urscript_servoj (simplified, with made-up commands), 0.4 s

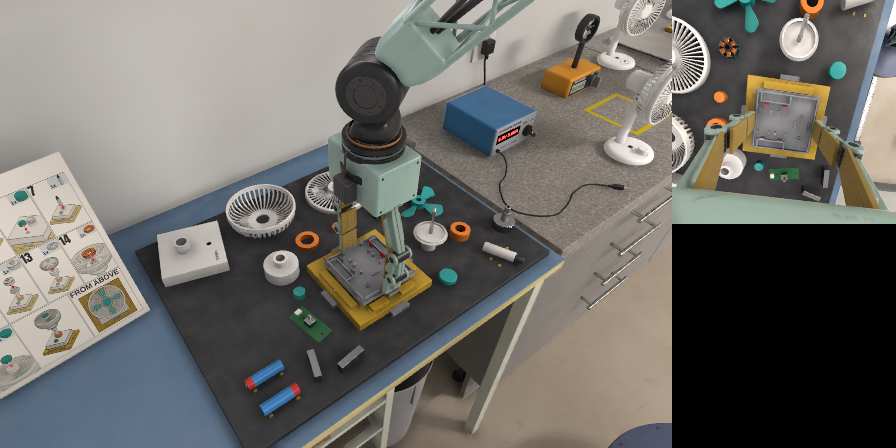R joints 55 41 96 0 43 -56, 493 -668 65, 0 0 -100, -1 100 0, 110. Torso joints 53. Camera 850 -235 689, -40 -60 -69, -82 57 -2
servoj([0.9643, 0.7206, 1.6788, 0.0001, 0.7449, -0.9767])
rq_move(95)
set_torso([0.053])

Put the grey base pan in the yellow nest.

servoj([0.9640, 0.7358, 1.6837, -0.0001, 0.7240, -0.9763])
rq_move(101)
